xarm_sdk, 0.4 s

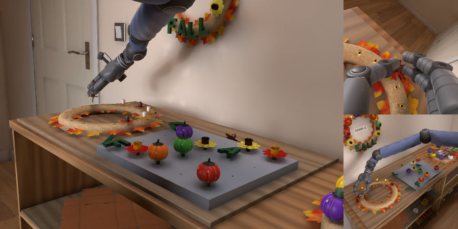R 951 175 107, -2 77 -63, 91 27 31, 3, tips 0 -14 175, 15 11 177, -15 13 178. Camera -162 -802 372, 85 47 -24, 49 -87 3
arm.set_servo_cartesian([951.3, 175.3, 107.3, 153.9, -45.3, 125.9])
arm.set_gripper_position(18)
arm.move_thumb(0.0, -13.7, 175.5)
arm.move_index(15.2, 10.8, 176.5)
arm.move_middle(-15.2, 13.0, 177.7)

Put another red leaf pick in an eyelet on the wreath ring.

arm.set_servo_cartesian([964.6, 151.6, 105.4, 147.6, -40.4, 133.9])
arm.set_gripper_position(0)
arm.move_thumb(0.0, -12.2, 175.0)
arm.move_index(15.2, 10.9, 176.3)
arm.move_middle(-15.2, 10.3, 177.0)
